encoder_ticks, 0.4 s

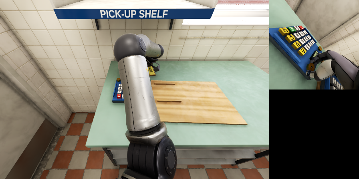R joints 143 33 -81 84 67 -85 -130, 268 -559 41, 0 0 -100, 93 38 0, 21, tips 12 21 105, 20 55 105, 5 56 105, -8 34 55. Torso joints 583. Base. Head -67 45. Camera 82 -78 459, 28 -65 -70, -92 -39 0
3672,2421,1131,2999,2816,1077,572,21,12,21,105,20,55,105,5,56,105,-8,34,55,583,0,0,2048,1286,2555

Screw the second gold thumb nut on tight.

3661,2340,1105,3142,2943,1204,709,5,13,28,103,19,50,104,5,54,104,-8,34,52,583,0,0,2048,1287,2555
